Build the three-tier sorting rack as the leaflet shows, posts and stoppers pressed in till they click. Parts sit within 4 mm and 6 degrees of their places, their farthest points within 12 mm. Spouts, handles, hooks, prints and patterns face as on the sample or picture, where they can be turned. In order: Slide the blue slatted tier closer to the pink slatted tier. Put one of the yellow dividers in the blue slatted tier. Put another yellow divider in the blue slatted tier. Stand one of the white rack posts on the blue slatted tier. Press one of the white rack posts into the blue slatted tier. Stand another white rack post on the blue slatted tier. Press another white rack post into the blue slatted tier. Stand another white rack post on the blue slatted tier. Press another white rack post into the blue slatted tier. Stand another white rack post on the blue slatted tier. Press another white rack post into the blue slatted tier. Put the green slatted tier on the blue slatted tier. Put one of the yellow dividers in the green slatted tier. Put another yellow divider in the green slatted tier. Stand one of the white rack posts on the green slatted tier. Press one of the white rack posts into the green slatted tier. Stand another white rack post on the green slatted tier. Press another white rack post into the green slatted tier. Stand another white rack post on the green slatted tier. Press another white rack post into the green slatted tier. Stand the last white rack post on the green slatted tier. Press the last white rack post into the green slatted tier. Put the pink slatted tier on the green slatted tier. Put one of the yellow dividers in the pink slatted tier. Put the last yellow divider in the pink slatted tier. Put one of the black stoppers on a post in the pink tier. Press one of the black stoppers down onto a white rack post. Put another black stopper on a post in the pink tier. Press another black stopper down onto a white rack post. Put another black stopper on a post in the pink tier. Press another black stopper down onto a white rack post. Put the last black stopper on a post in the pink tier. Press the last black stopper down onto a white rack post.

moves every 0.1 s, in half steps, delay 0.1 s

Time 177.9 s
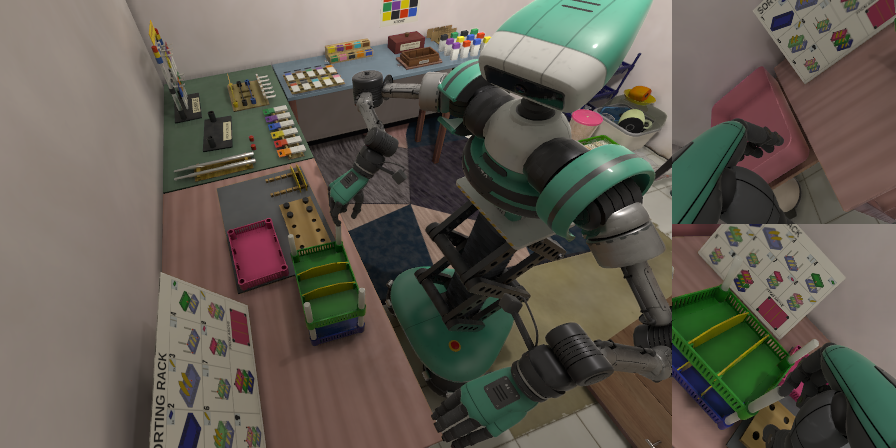C549 R499669403496600498414496449019t515522624i515570624m506543574r490540566l479539560e517631502 L550666288500600500594500534096t515512623i521394624m504394625r487393622l472396602e645658308

Ri500504502
hold
Ri500504502
R501528503i500505502
R499520502
R498510499i500504502
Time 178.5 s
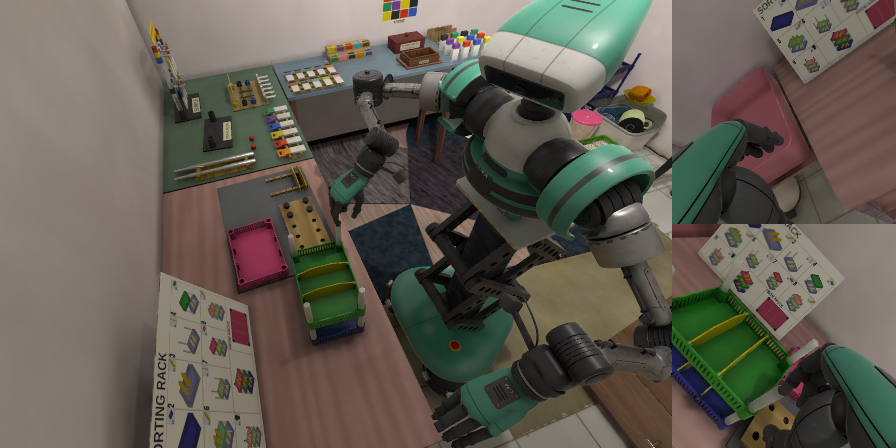C549 R499669403496600498414496449020t515522624i515572625m506543574r490540566l479539560e517631503 L550666288500600500594500534096t515512623i521394624m504394625r487393622l472396602e645658308

R496502499
R498494499
R498490499
R501484498501500498500i500501499
